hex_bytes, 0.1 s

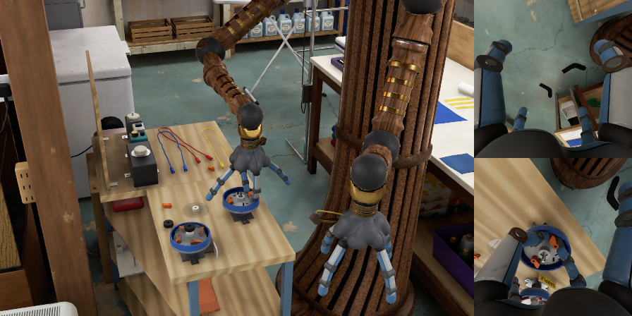R 35 1013 1573, 0 100 0, 34 0 -94, 31, tips 0 -25 179, 140 0 162, 0 25 179, -142 0 161. L 286 911 1058, 0 100 0, -58 0 82, 195, tips 0 110 179, 110 0 179, 0 -110 179, -110 0 179. Base. Camera 1089, 0 49 87, 100 1 0

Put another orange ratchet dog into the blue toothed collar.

800800800800800800D73800800800800800800800800800800800800800800800800800800000800800800800800800800800800800800800800800800
